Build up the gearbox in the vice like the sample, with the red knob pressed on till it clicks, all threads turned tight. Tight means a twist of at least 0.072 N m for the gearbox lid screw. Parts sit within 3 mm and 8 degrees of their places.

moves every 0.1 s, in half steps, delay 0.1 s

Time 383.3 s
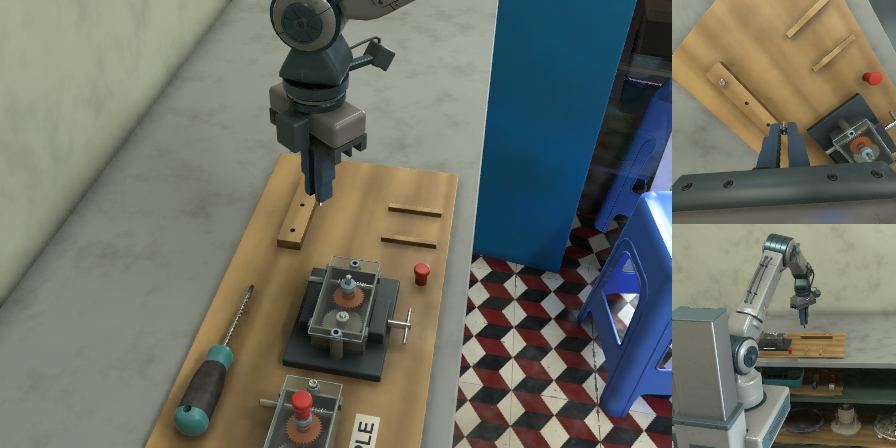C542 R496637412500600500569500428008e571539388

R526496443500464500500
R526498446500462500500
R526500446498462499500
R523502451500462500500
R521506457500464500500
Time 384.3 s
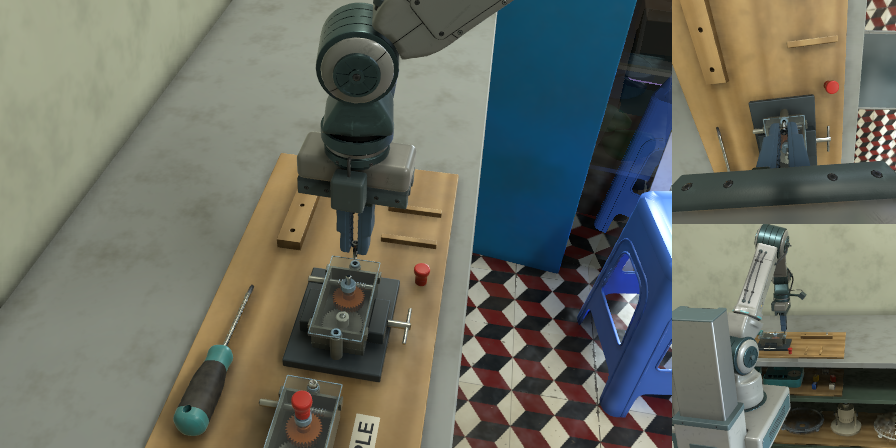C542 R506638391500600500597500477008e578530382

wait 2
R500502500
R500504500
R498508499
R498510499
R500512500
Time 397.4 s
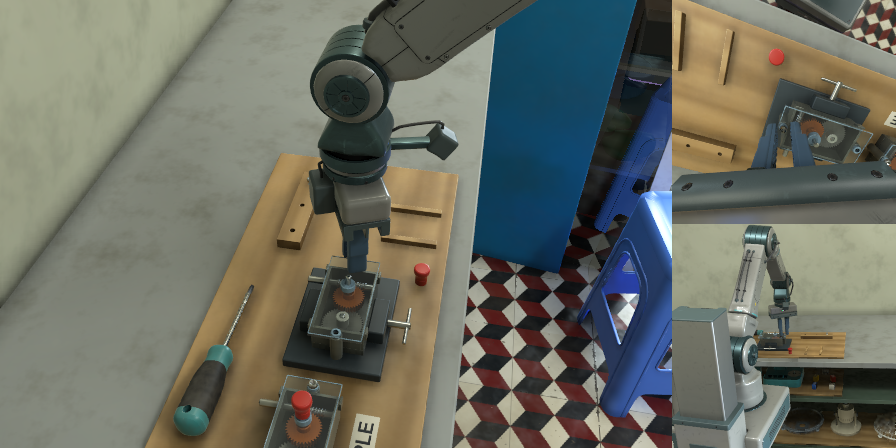C542 R505643391500600500530500405015e573531374

R500500500500380503500
R500500500502380501500
R500500500502380501500
R500500500500382500500
R502500501500382500500
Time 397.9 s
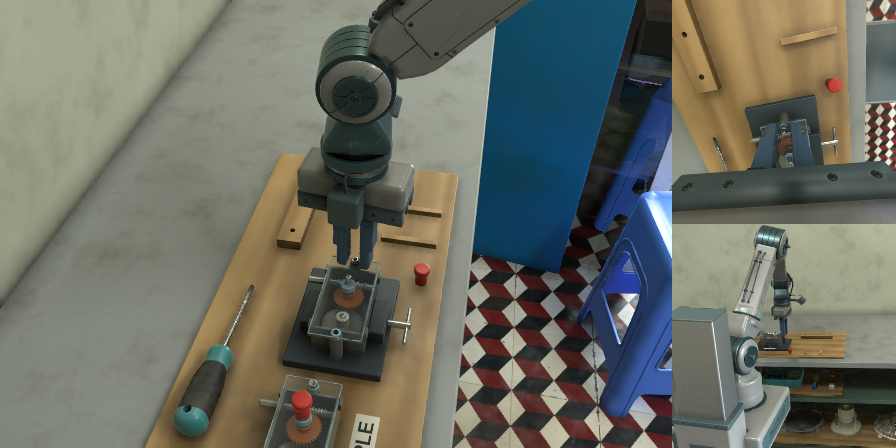C542 R506643391500600500598500478015e576532383

R500498500500380500500
R500500500499380502500
R500502500500380500500
R502502501500380500500
R501502498500380500500
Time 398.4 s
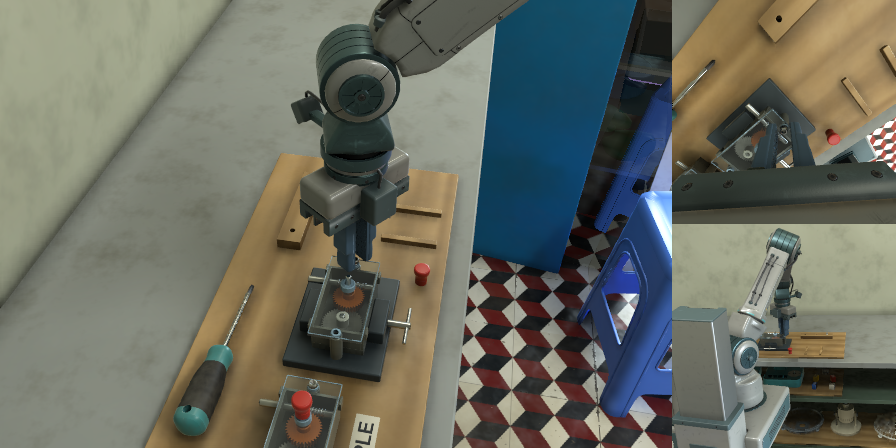C542 R506643391500600500568500573015e579536392

R500500500499406502500
R500500500499450502500
hold
R500502500500498500500
hold
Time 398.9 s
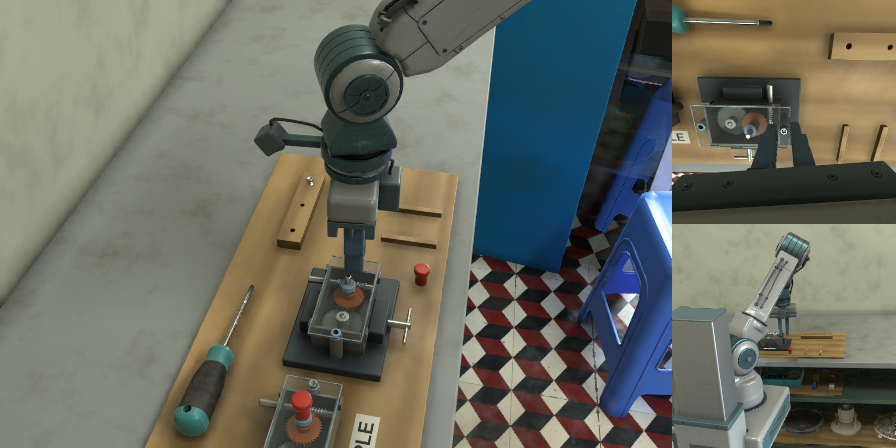C542 R506643391500600500511500599015e580539399

R500500500
R500500500500502500485
hold
R500500500
hold
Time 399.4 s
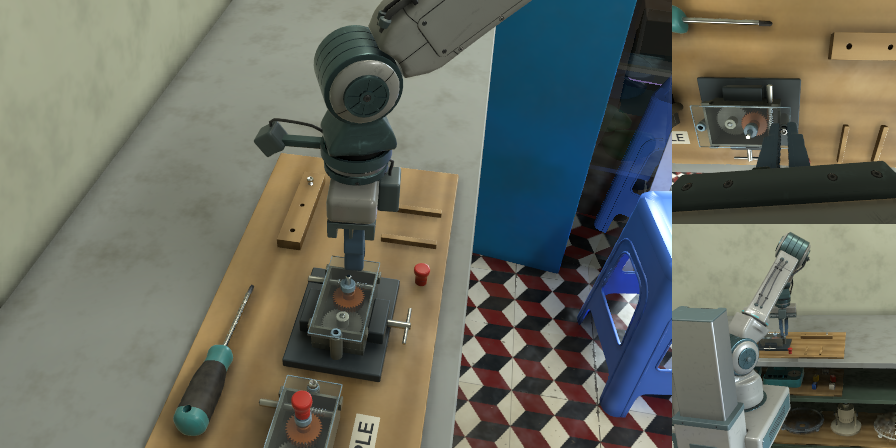C542 R506643391500600500511500599008e580539399

R500500500500508500500
R500500500500546500500
R500500500500588500500
R500500500501614498500
R500500500500618497500
R500500500498620499500
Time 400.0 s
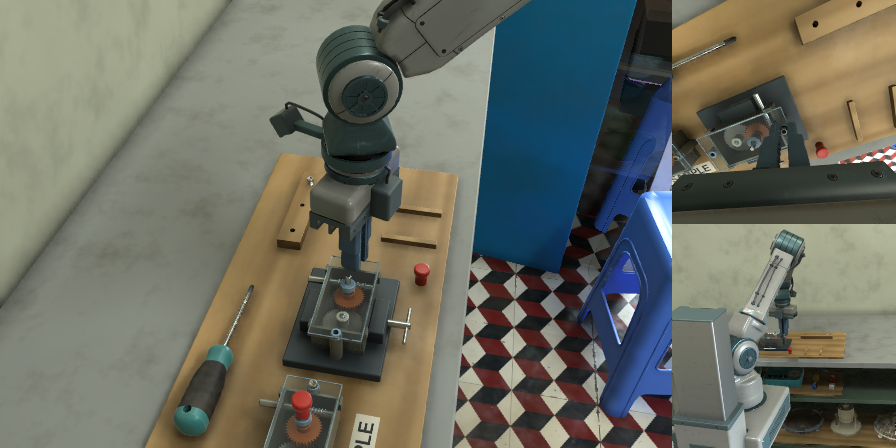C542 R506643391500600500558500582008e579536394

R500500500500620500500
R500500500501620498500
R500500500501620498500
R500500500501620498500
R500500500500618500500
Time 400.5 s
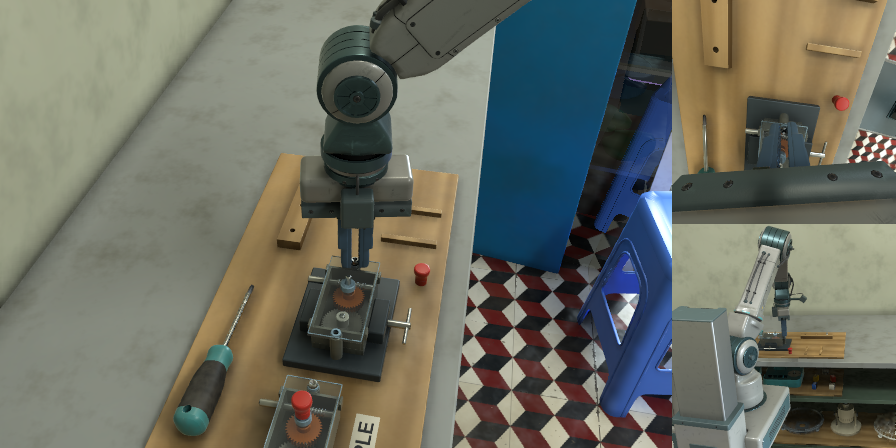C542 R506643391500600500600500491008e576533384

R500500500498618499500
R498500499498620499500
R498500499500620497500
R498500499501620498500
R498502499500620500500
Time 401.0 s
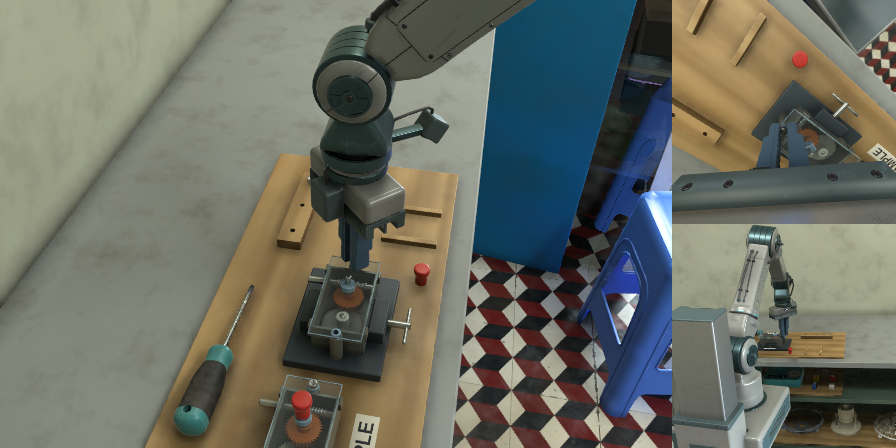C542 R506643391500600500542500409008e573531375

R498502499500620500500
R498502499500618500500
R499502502500618500500
R499502502500620500500
R499502502500620500500
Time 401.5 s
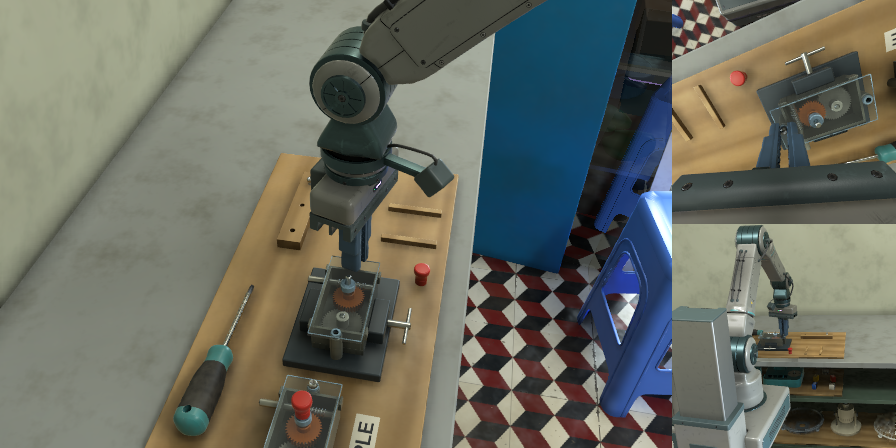C542 R506643391500600500443500418008e570531366

R497502500500620500500
R497502500500620500500
R497502500500620500500
R497502500500620500500
R497502500500620500500
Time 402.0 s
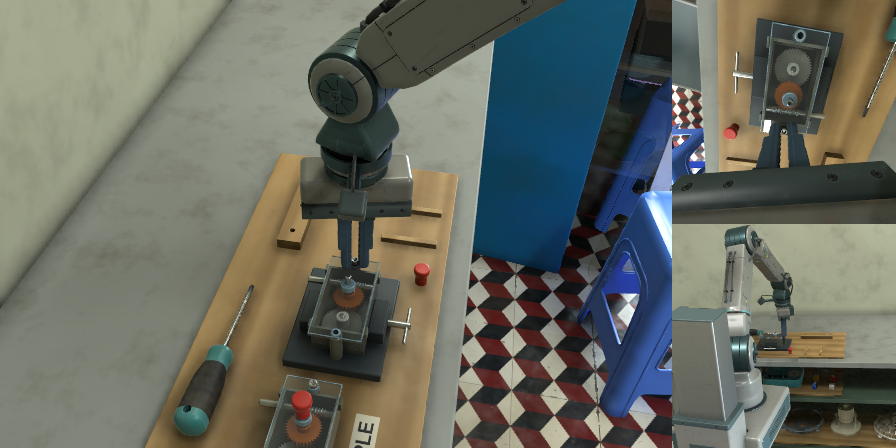C542 R506643391500600500400500508008e567532357

R497502500500620500500
R497502500500618500500
R497502500500612500510
R497502500500574500507
hold
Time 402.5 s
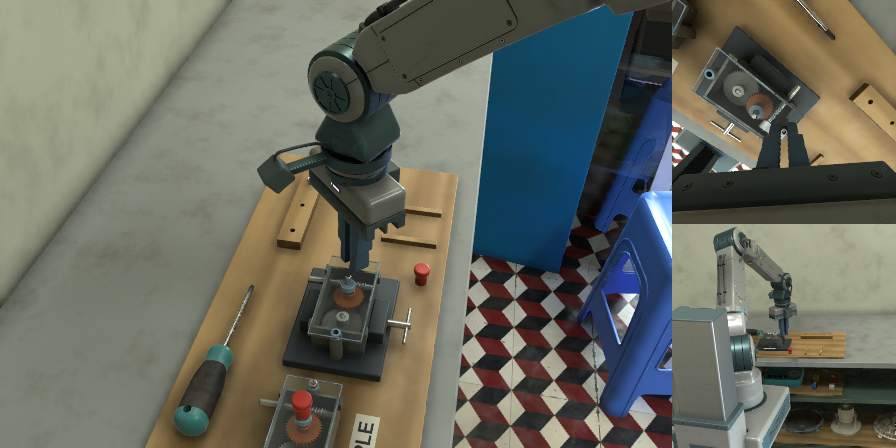C542 R506643391500600500455500589013e564534348

hold
R503500500500492500500
R503500500500454500500
R502498501500410500500
R500496503500384500500
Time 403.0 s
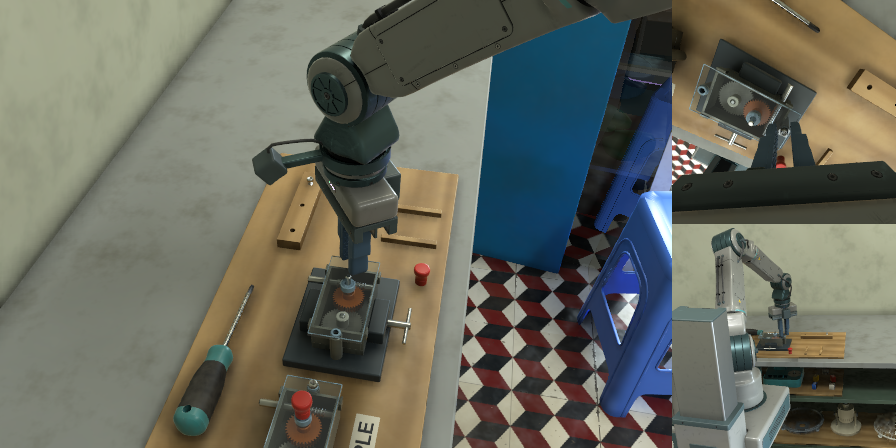C542 R505643391500600500457500590015e563534347

R500498500500380500500
R498498499500380500500
R500498500500380500500
R500500500499380502500
R500500500499380502500
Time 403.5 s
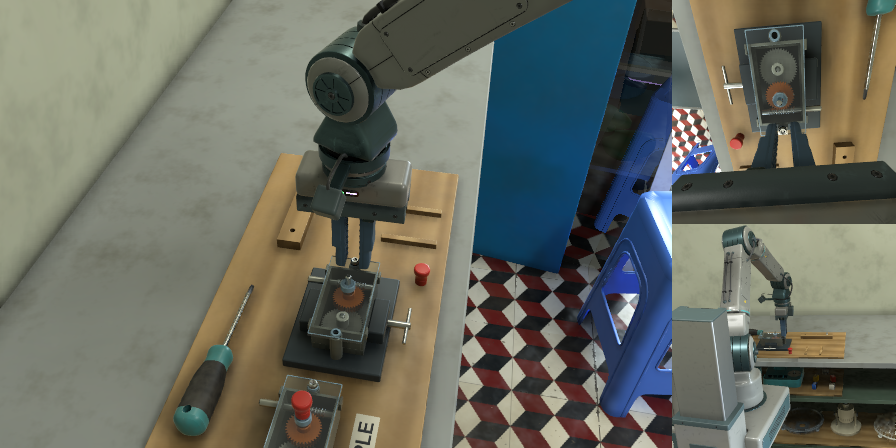C542 R505643391500600500401500510015e567532356

R500500500500380500500
R500498500502380501500
R500500500500380500500
R502500501500380500500
R502500501500382500500
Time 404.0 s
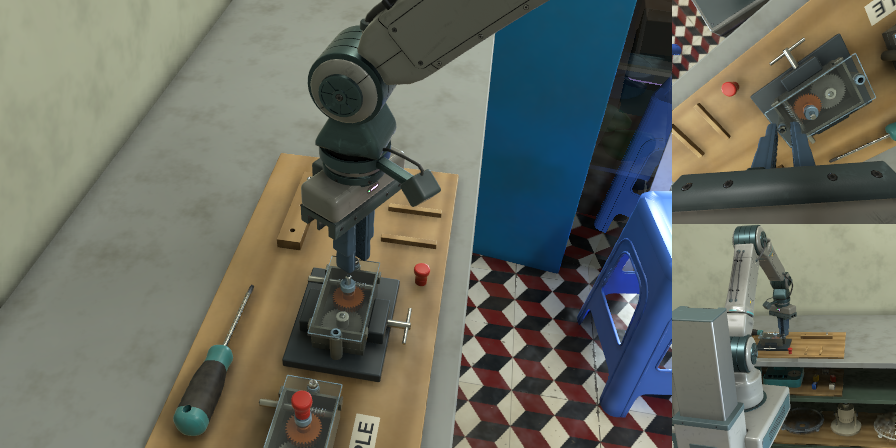C542 R505643391500600500442500419015e570530365

R500500500499382502500
R500500500500380500500
R500500500500380500500
R501500498500380500500
R502498501499380502500
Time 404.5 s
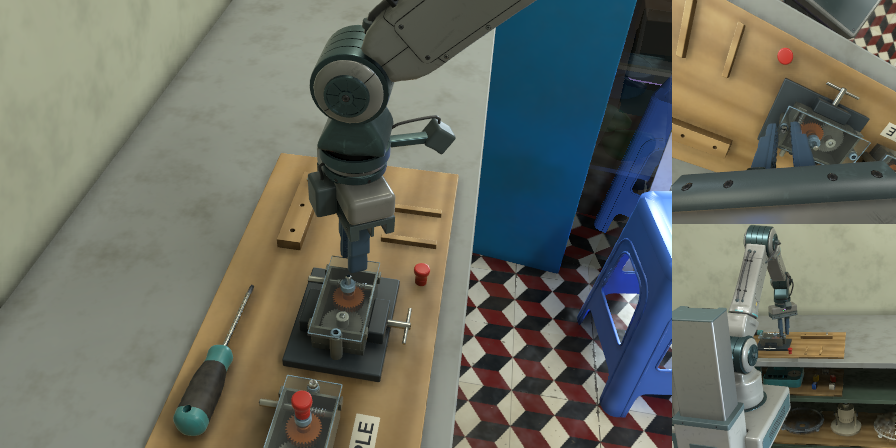C542 R505643391500600500540500409015e573531374

R502500501499380502500
R500500500502380501500
R500500500502380501500
R500500500500380500500
R500500500500380500500
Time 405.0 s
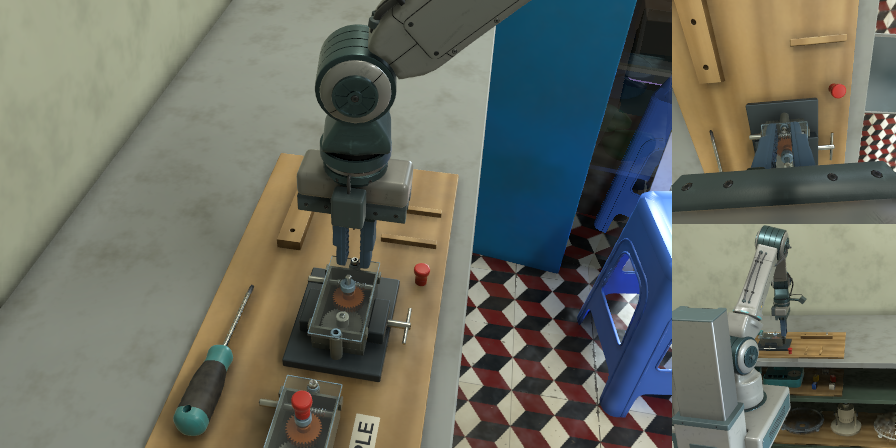C542 R505643391500600500599500489015e576533383

R500500500499380502500
R501500498499380502500
R502500501500382500500
R500502500500380500500
R500502500500388500500
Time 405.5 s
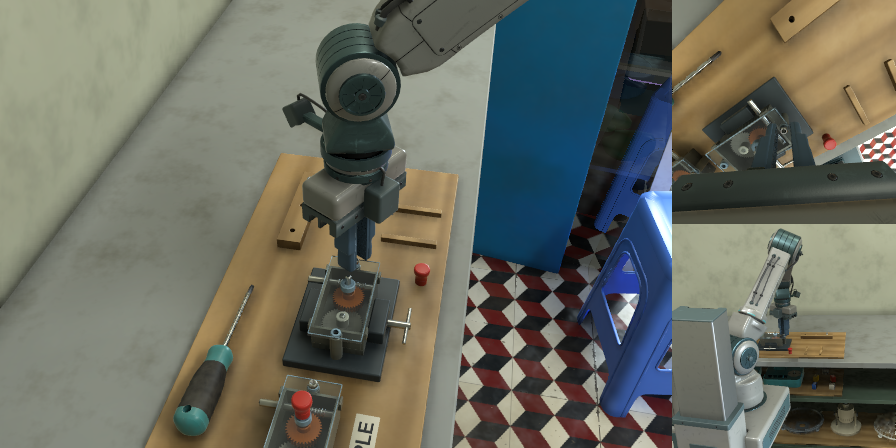C542 R506643391500600500559500580015e579536393

R499502502499426502500
R500500500
hold
hold
R500500500500500500500
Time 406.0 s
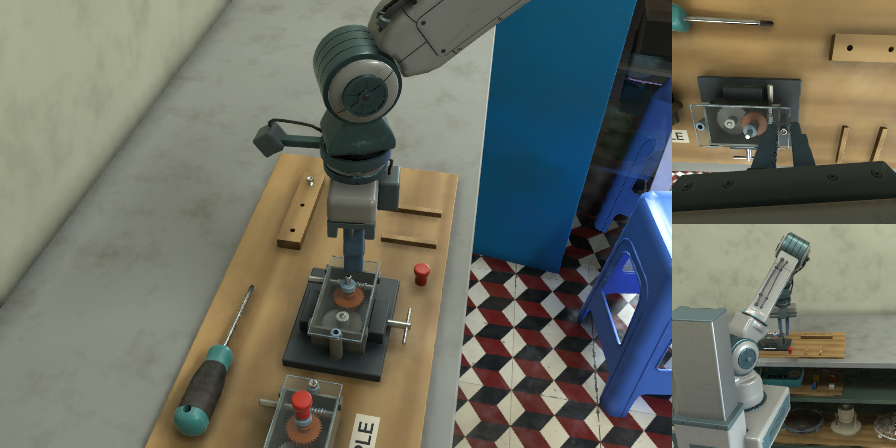C542 R505643391500600500510500600015e580539399

hold
hold
R500500500500500500485
hold
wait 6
R500500500500526500500
